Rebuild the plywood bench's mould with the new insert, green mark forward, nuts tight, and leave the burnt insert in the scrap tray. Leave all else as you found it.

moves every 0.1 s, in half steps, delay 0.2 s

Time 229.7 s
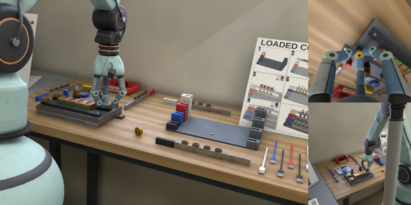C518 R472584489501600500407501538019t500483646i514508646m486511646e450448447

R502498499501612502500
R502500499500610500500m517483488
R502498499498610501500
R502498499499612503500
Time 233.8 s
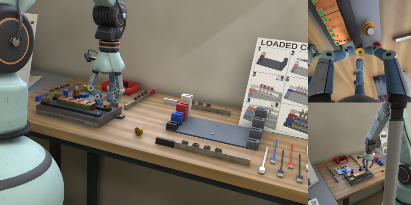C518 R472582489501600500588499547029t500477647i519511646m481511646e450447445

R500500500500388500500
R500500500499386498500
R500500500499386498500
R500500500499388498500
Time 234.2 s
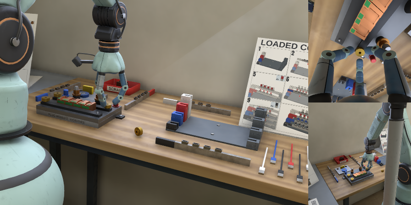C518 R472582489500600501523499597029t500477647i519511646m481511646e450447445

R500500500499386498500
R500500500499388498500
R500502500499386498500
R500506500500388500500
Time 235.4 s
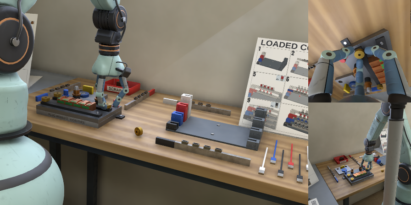C518 R472584489500600500402500481029t500477647i519511646m481511646e450448446

R500500500500510500500t500506500i496498500m504497500
R500502500500518500500t500500499i495497500m500499500
R500502500500544500500t500500499i495497500
R500500500500574500500t500506498i496498498m505497498
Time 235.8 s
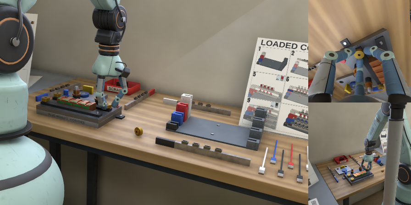C518 R472584489500600500401500485023t500481647i516509647m483510647e450448446

R500500500500596500500t500513495i489495493m513492493
R500500500501606502500t500517492i482492488m520487488
R500500500501612502500t500517492i480491488m521485487
R501498502501610502500
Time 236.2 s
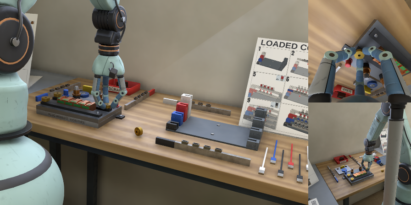C518 R472584489501600500406501533020t500482647i515507647m483511647e450448446

R501498502500610500500
R501498502500612500500m520484487
R501498502501610502500
R503498501501612502500i479493488m519483487
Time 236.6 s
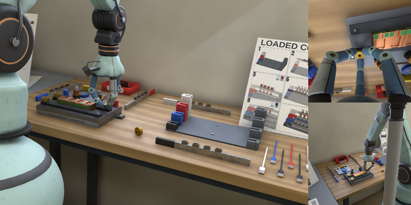C518 R472584489501600500461500592018t500484646i515507646m485512646e450448447

R502498499501612502500
R502498499501612502500
R503498498500610500500
R503498498500612500500i478494488m518482487
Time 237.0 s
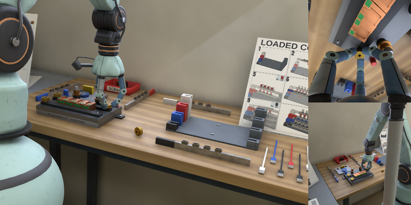C518 R471584490500600500542500591018t500484646i515507646m485512646e450448447

R502498496501610502500
R502498496501612502500
R501498494500612500500
R501498494500604500500
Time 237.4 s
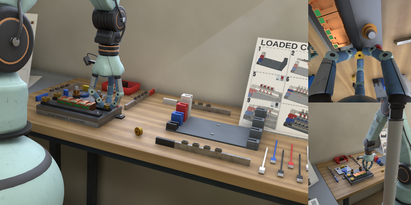C518 R472584490500600500595500530019t500483646i515507646m485511646e450448447

R501498494500564500500
R500498493500522500500
hold
Ri478495488m518482487
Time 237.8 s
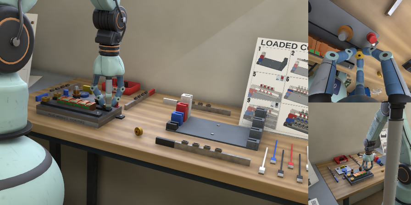C518 R472584490501600500593500462019t500483647i514507646m484510646e450448447

R499496496498500501500t500512494i483496491m515488491
R501480494495500503500t500504498i494499497m505495497
R506462491492504506500t500499500i501500500m499500500
R528454478482510513500t500497500i503502500m496502500
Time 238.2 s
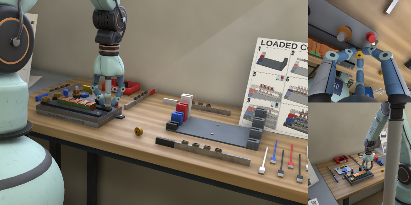C518 R472584490500600500592500460019t500483647i515507646m485511646e450448447

R554462465472514522500t500490501i510505502m491506502
R575478453467516526500i508505501m494503501
R586494445467516523500
R592500439466516521500i502502500m498500500
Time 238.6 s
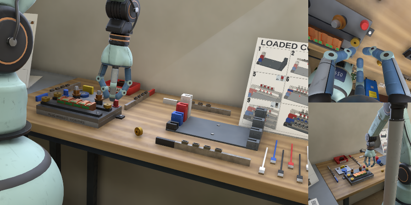C518 R478576485490599488589503454024t500479647i517508646m482511646e454448444

R590504440465514519500
R580520447462514519500
R565538460464514518500
R537546477475508513500
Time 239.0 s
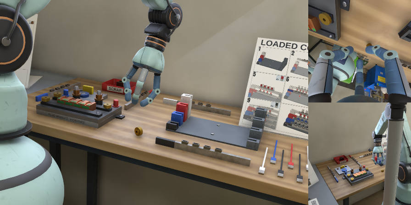C518 R496575472472590467582504442034t500475647i522512646m479513647e469458448

R513542491486504505500
R501524497
hold
R500502500
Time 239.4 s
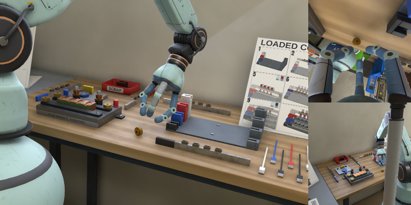C518 R505583466461579453577500436034t500475647i522512646m478513647e482472454

hold
Rt500488500i491495500m508495500
Rt500487500i488493500m512493500
Ri488494500m512493500
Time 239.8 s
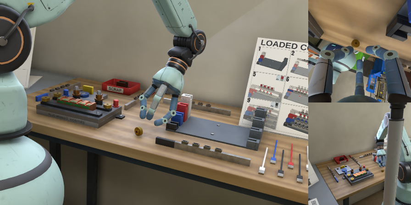C518 R505584466461579452577499436034t500475647i522512646m478513647e482473455

hold
hold
Ri499499500
hold
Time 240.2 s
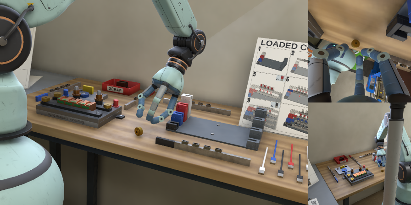C518 R505584466461579452577499436024t500462647i510506647m490506647e482473455

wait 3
R496512491501500502500
R490524482501498502500
R488532479
R485532481
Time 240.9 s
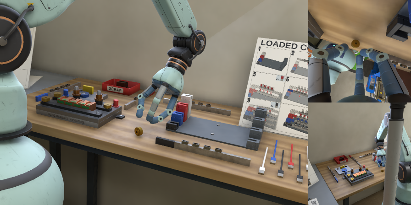C518 R504585465461579453577500436022t500462646i509505647m492505647e482473455

R485526486
R488518489
R494510495
hold
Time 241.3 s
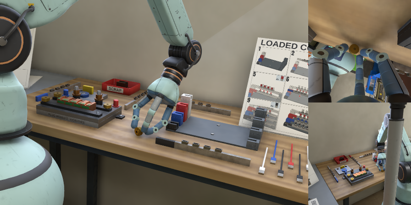C518 R501591461461579452577500437022t500462647i509505647m492505647e483475455

hold
Rt500505501
Rt500503502
Rt500503502
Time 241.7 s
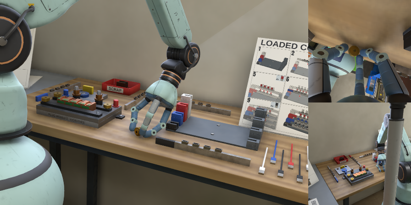C518 R501593460461579453577500437022t500463647i508505647m492505647e483475455

Rt500505500
Rt500507500
Rt500507499
Rt500508499
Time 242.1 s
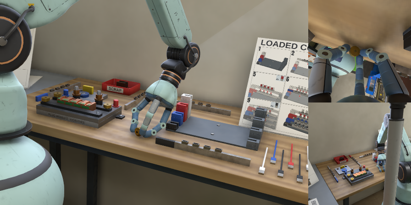C518 R501593460461579453577500437019t500467648i508505647m492505647e483475455

Rt500508499i501498500
Rt500507498
Ri501495499m499497499
Ri501494499
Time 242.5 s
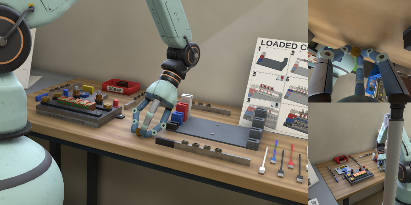C518 R501592461461579453577500437018t500471649i508507647m492506647e483475455

hold
R500500500
R500490500501500502500
R499480498506498501500
R499476498519494499500
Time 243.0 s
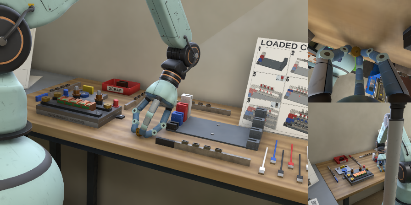C518 R501592460461579453577500437018t500471648i509506647m490505647e483475455

R499476498532490497500i498496498m503501500
R499476498544488496500m504502500
R498478501550484495500i498497499m505502500
R494484509551482494500
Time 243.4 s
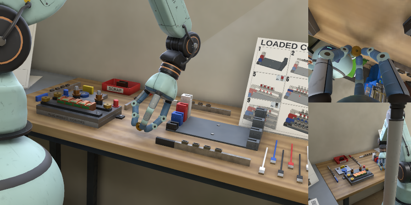C518 R500588461464586465581511442019t500471648i512506648m491505647e480467450

R490492517552482491500t500504499i497497498m503499499
R486498519552482488500i496497498m500497499
R486498519552482488500
R489498520551482486500
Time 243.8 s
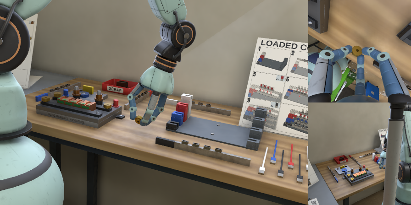C518 R499585464472596497588525461019t500472648i513507648m494507647e474455440

R489500520551482482500
R488500521550482480500
R486502519548482479500
R490506517548482479500
